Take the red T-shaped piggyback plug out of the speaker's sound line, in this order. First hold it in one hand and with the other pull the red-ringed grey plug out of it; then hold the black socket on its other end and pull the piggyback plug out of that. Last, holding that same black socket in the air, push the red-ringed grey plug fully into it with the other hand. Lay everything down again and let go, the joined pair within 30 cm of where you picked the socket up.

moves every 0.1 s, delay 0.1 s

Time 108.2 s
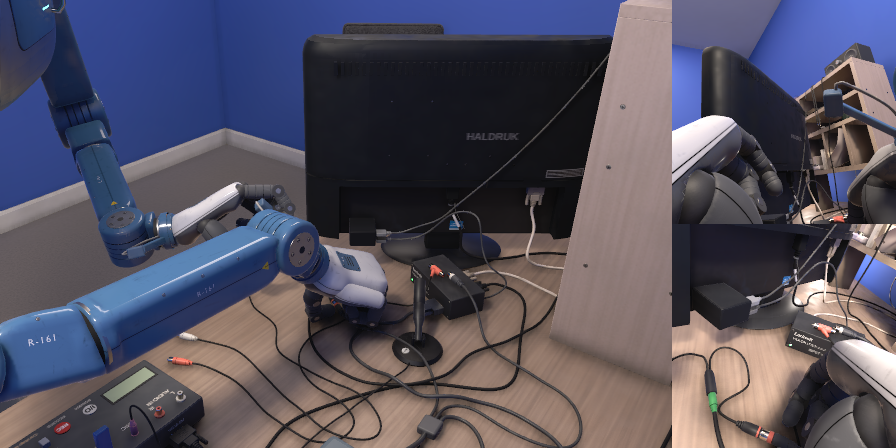C529 R503663470491595529593497536012t524542655i525590656m508561605r486557594l470555584e405597359 L478634484588546488454578459026t523467654i524400657m509438606r486443594l470444584e357611578

R499483500t500501500
R499477497500501498500
R499473494501501495500t500498500i499502500
R499468489501501492500t500494500i499506500
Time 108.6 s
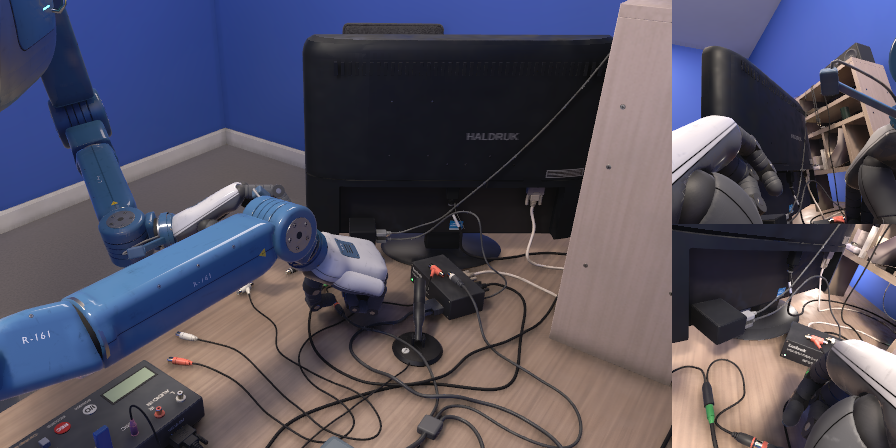C529 R503654469495595530594494535012t524543655i525591656m508561605r486557594l470555584e404596357 L478634484588546488454578459026t523467654i524400657m509438606r486443594l470444584e357611578

R499465485500502489500t499491500i498509500
R498463481500503486500t499490502i499509502
R498462479501503485500i499506502
R498464481501502486500
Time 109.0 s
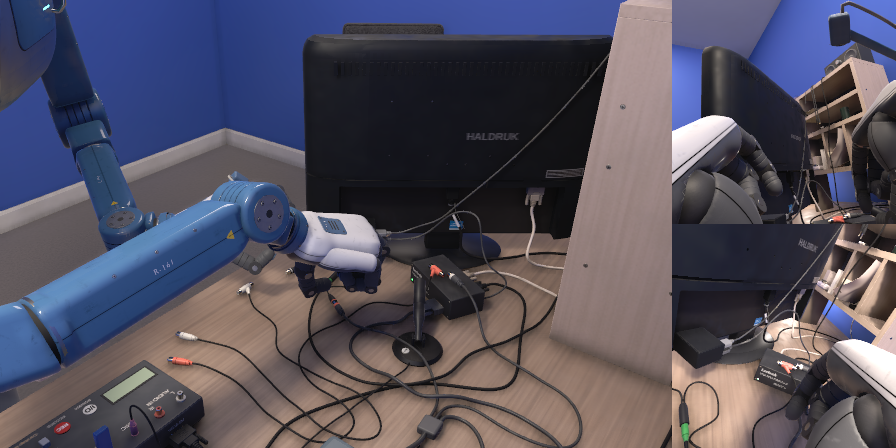C529 R504639461514594531592476531028t523532657i523601658m508562606r486557594l470555584e394594349 L478634484588545488454578459026t523467654i524400657m509438606r486443594l470444584e357611578

R499469484500502487500t500499500
R499479488500502491500
R499487493500501494500
R500493498
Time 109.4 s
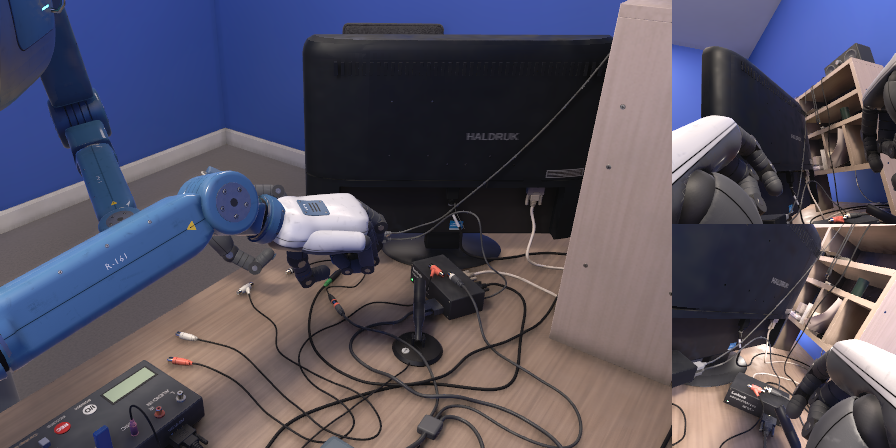C529 R504629456528591531588463529030t523531657i523602658m508562606r486557594l470555584e386592346 L478634484588546488454578459026t523467654i524400657m509438606r486443594l470444584e357611578

R499498500
hold
hold
hold
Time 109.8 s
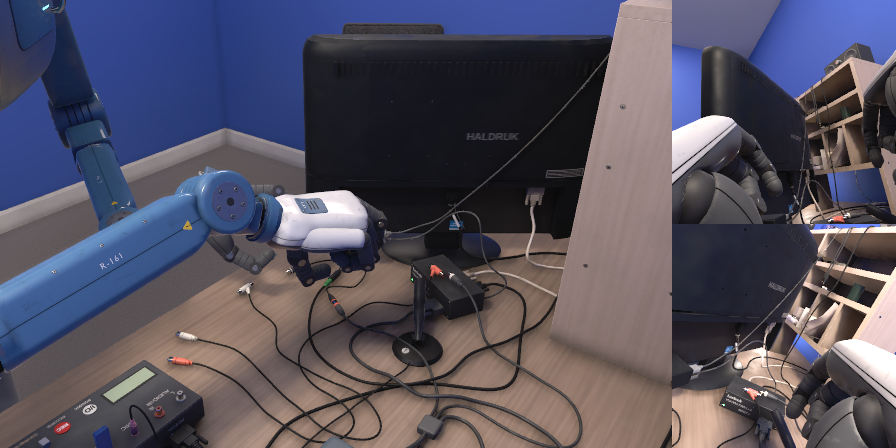C529 R504628456528591531588463529030t523531657i523602658m508562606r486557594l470555584e386592346 L478634484588546488454578459026t523467654i524400657m509438606r486443594l470444584e357611578

hold
hold
hold
hold
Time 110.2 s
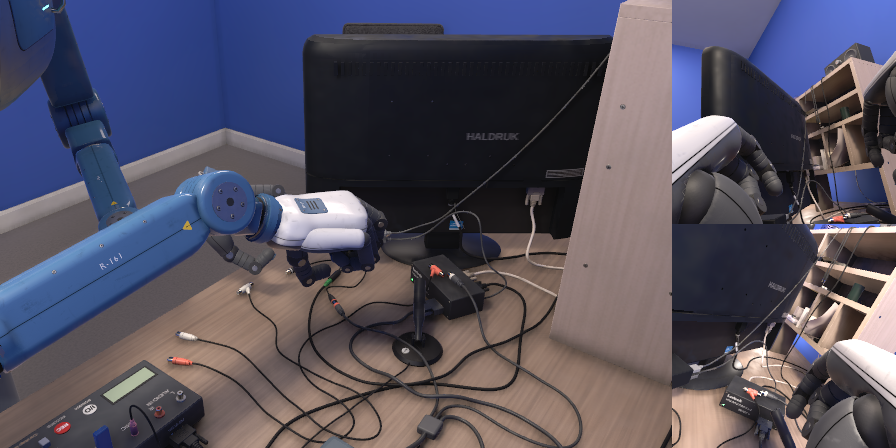C529 R504628455528591531588463529030t523531657i523602658m508562606r486557594l470555584e386592346 L478634484588546488454578459026t523467654i524400657m509438606r486443594l470444584e357611578

done
